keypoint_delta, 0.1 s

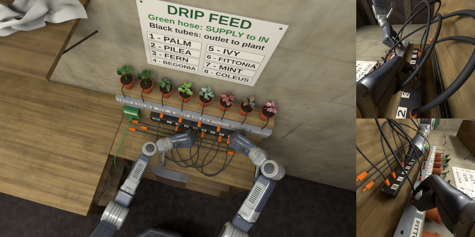R 274 1029 342, 17 57 80, -98 0 21, 2, tips 16 36 123, 16 62 125, 7 45 63, -10 43 56, -22 42 51. L 80 1141 383, 50 49 71, -85 41 33, 2, tips 15 -36 124, 16 -61 126, 7 -45 62, -10 -43 56, -22 -41 51. Base. Camera 1985, 1 93 38, 100 -1 0

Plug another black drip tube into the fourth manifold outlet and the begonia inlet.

R499496498505499498496499500t499498500i500502500m500500500r500500500l500500500 L499495499496503501504499498t500504500i500497500m500500500r501501499l501501500 B500500500
